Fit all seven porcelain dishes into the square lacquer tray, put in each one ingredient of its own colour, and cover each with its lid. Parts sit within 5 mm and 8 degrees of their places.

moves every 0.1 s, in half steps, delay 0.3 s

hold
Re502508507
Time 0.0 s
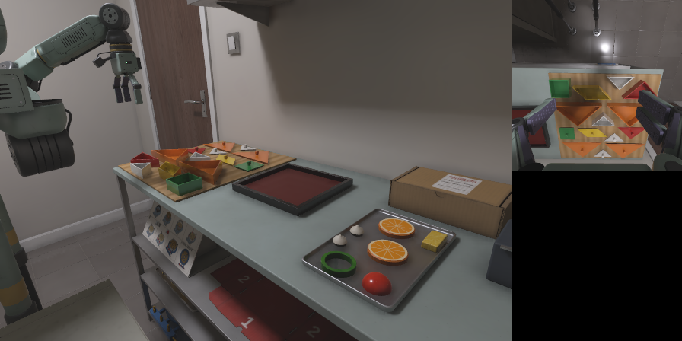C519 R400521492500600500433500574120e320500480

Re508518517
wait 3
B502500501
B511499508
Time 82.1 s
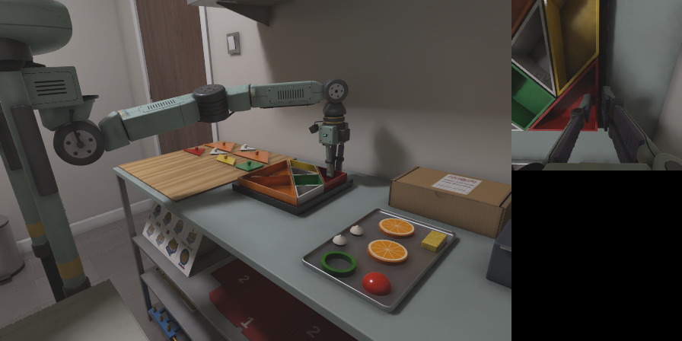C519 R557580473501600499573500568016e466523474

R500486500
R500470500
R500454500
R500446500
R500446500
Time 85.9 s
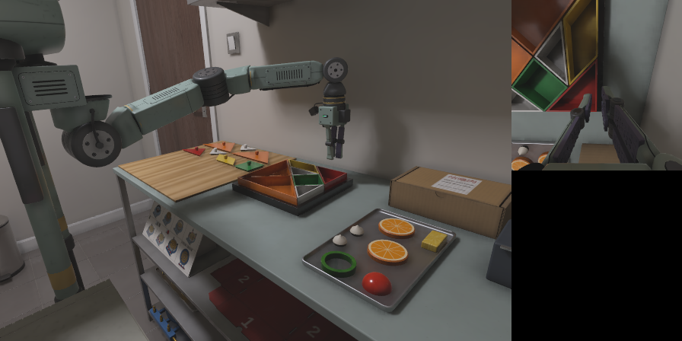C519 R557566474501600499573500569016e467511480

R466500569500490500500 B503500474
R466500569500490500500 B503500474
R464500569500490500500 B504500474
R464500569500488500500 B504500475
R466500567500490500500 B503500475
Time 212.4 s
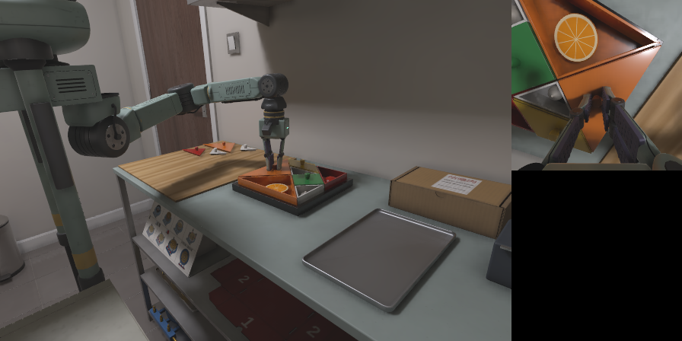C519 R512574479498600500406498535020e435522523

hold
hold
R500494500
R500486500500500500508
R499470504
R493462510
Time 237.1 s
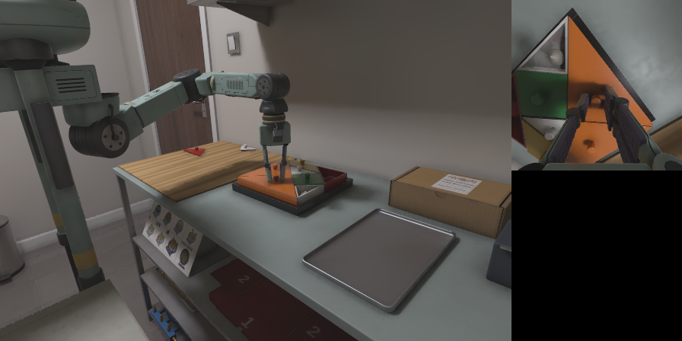C519 R511573454499600498400499494026e444511515

R449494579
R437500597
R430500607
R430500609
R430500607
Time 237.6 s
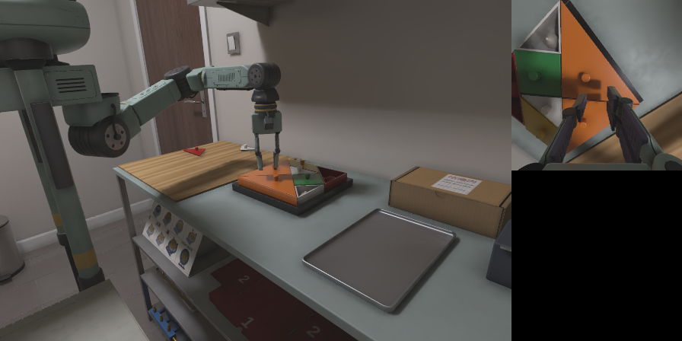C519 R504567464500600498400499494034e433509520

R429500611
R427500610502500501500
R430500607
R430500607
R432500609
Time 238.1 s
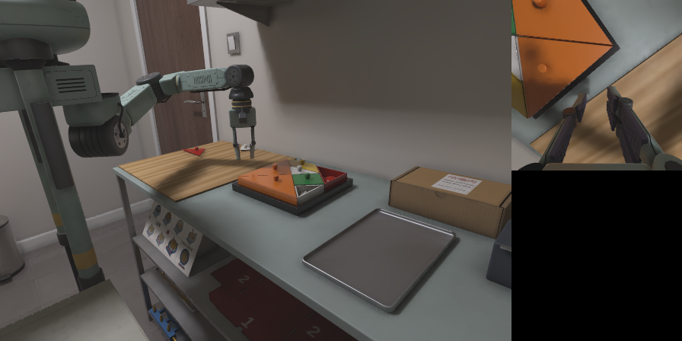C519 R486567492500600498400500494034e403513529

R430502609
R430500609
R430500609
R433500606
R430500607504500501500
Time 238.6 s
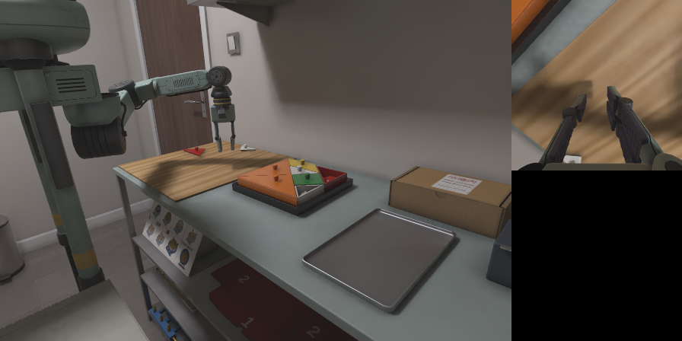C519 R467567521500600498400500494034e378518529

R430500609
R430500609
R431500611
R433500606
R433502604
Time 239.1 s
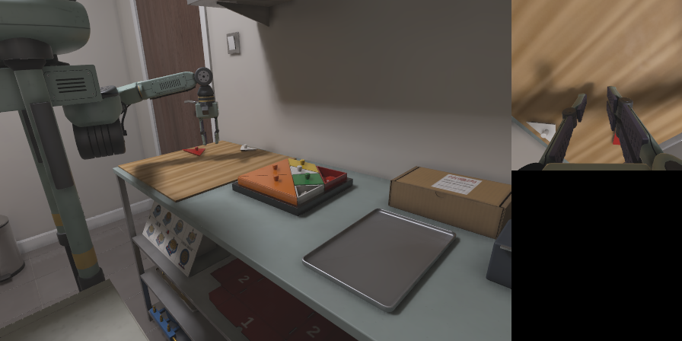C519 R449567549500600499400500494034e363521526

R443506590
R455512572
R475522543
R487528523
R498524508
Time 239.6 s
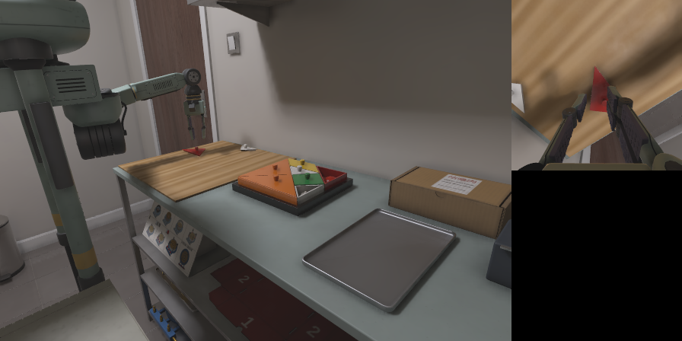C519 R431567576500600499400500494034e359523524

R501516502
hold
hold
R500500500
hold
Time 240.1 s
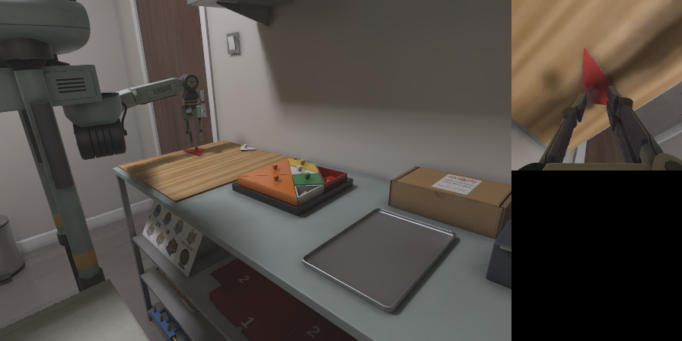C519 R427573583500600500400500494034e359526525

hold
hold
hold
R500502500
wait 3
R501502498
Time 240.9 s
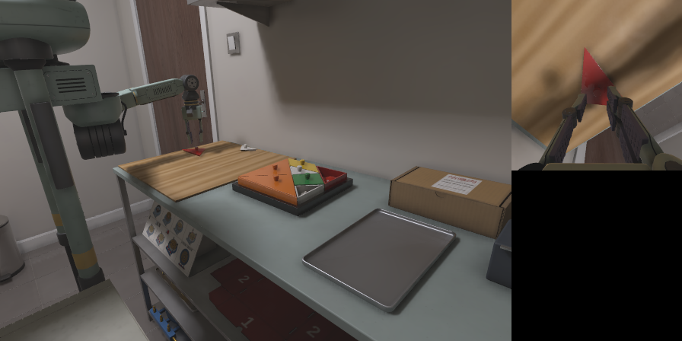C519 R427573583500600500400500494034e359526525

R501508498
R501520498
R500528500500498500500
R500532500
R500532500
R500524500
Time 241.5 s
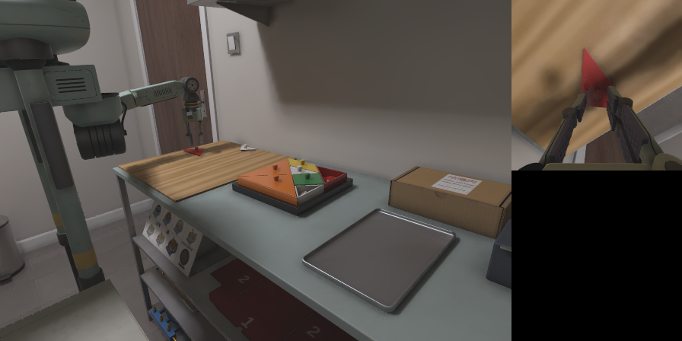C519 R427576582499600500400499494034e359527525

R500514500
hold
hold
R500500500501500498466
hold
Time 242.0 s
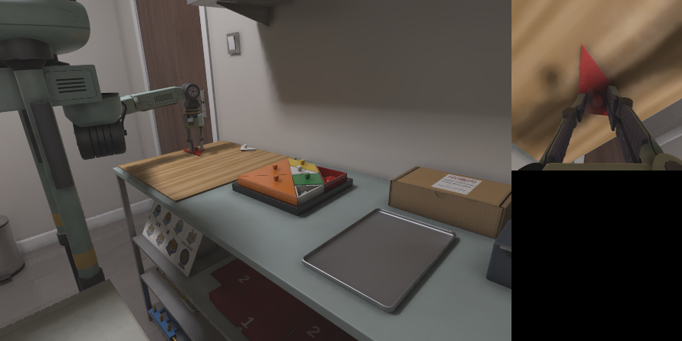C519 R427582582499600500400499493034e358530525

R500500500500500500500
hold
hold
hold
hold
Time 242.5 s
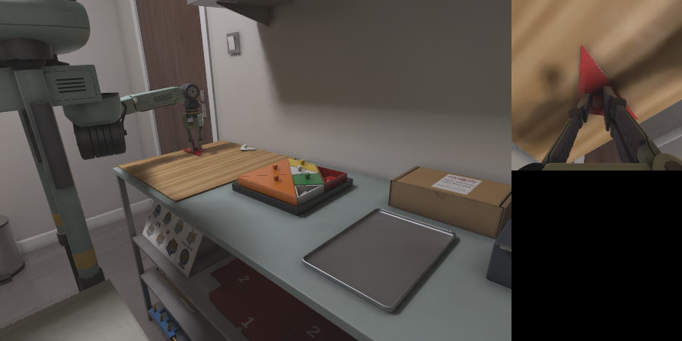C519 R427582582500600500400500493016e358530525

hold
hold
hold
R500492500
R500480500
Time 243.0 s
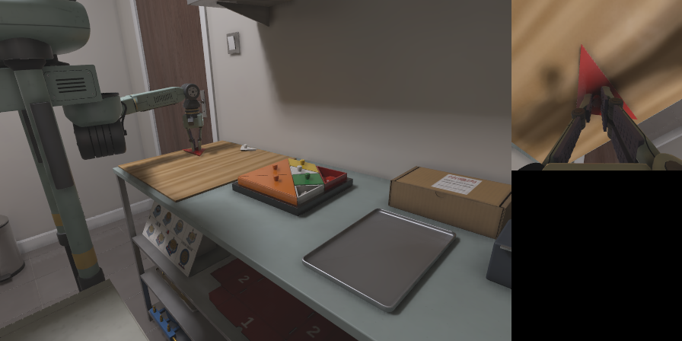C519 R427582582500600500400500493013e358530525

R501458498
R506438493500502500500
R522428479500504500500
R542430462499508502500
R565452439499512502500e525452501
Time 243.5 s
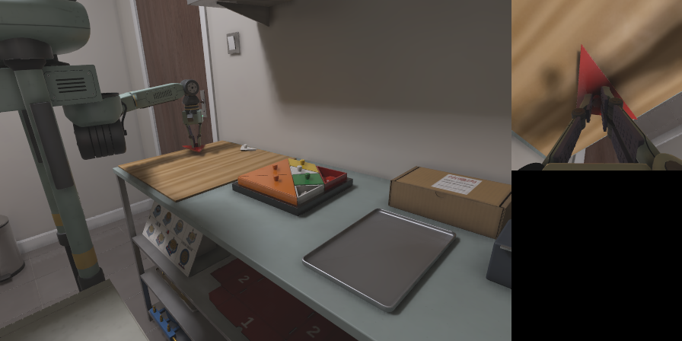C519 R427576582500600500400500493013e358528525

R584474424499514502500e532454503
R594490412499516502500e538468507
R598498409499516502500
R599502407499516502500
R599500407498516501500
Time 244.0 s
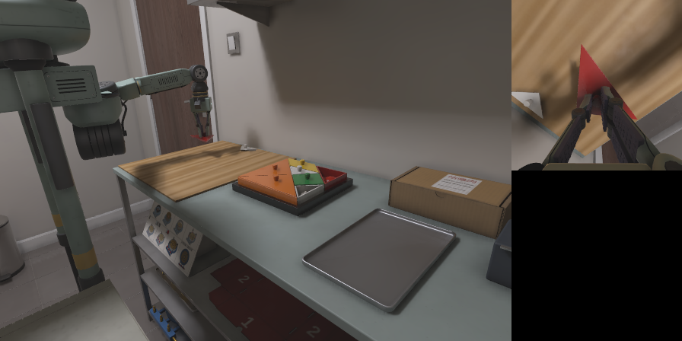C519 R442563568499600501400499502013e364517525

R598500409498518501500
R598500409499518502500
R599500407500518500500
R599498407500516500500
R598498409498516501500
